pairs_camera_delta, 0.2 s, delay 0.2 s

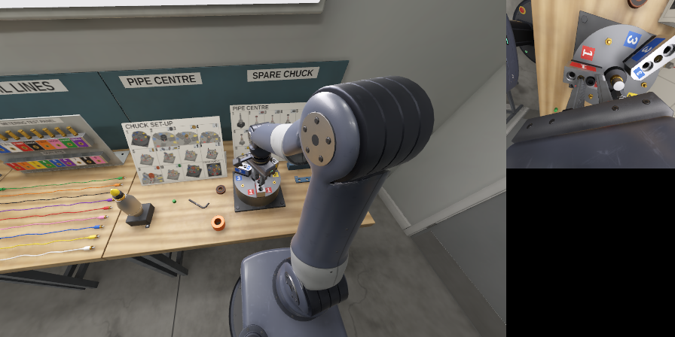R 26 45 676, 0 64 76, -62 -60 51, 24. Base. Head -5 50. Camera 699, 0 -64 -77

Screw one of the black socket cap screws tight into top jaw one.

position x=+0 y=-1 z=+0 rotation rx=-0.1 ry=-15.5 rz=-18.2 grip=-24 | base forward=+0 left=+0 turn_left=+0.0
